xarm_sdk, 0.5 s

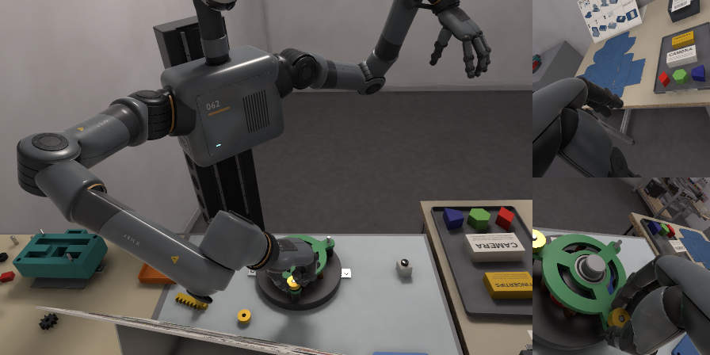R 537 -130 76, 2 0 -100, 0 100 0, 18, tips 17 30 123, 25 64 124, 6 64 124, -13 40 64. L 371 503 282, 0 0 -100, -100 0 0, 96, tips 17 13 122, 29 -106 123, 6 -107 125, -18 -107 121. Base. Camera 941 -355 663, -73 36 -58, 52 85 -12
right.set_servo_cartesian([536.7, -129.7, 76.3, 180.0, 1.2, 179.9])
right.set_gripper_position(159)
right.move_thumb(16.7, 29.9, 123.2)
right.move_index(25.1, 64.3, 124.5)
right.move_middle(5.6, 64.5, 123.8)
right.move_ring(-13.2, 40.4, 63.5)
left.set_servo_cartesian([370.9, 503.3, 281.6, -180.0, 0.0, -90.0])
left.set_gripper_position(850)
left.move_thumb(16.9, 12.6, 122.0)
left.move_index(29.1, -106.0, 123.5)
left.move_middle(5.6, -106.9, 124.6)
left.move_ring(-18.0, -107.0, 121.0)
base.move(0.0, 0.0, 0.0)

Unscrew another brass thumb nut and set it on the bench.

right.set_servo_cartesian([535.6, -126.7, 76.1, 180.6, 0.8, 240.2])
right.set_gripper_position(27)
right.move_thumb(18.7, 49.8, 116.7)
right.move_index(24.1, 53.0, 121.4)
right.move_middle(5.6, 56.1, 120.7)
right.move_ring(-13.2, 40.4, 58.9)
left.set_servo_cartesian([371.0, 503.9, 281.2, -180.0, 0.0, -90.0])
